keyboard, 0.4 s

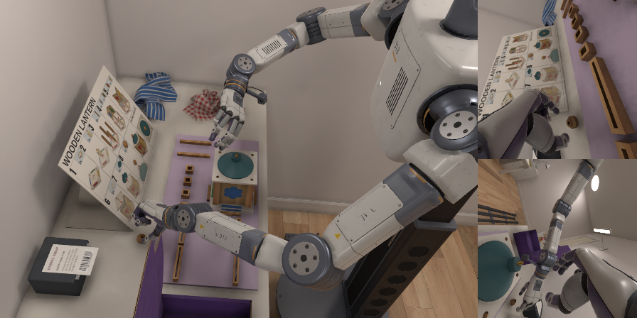R 4 747 778, -54 66 -53, 35 -39 -85, 42, tips 15 18 124, 23 75 125, 6 75 125, -10 40 66, -21 39 59. L -185 950 617, -58 79 -22, 43 7 -90, 26, tips 15 -18 124, 15 -75 125, 6 -43 75, -10 -40 66, -21 -39 60. Base. Camera 997, 6 72 69, 100 -8 0

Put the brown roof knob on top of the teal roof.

R> a26 f2 s3 k13 q25 j5 L> f10
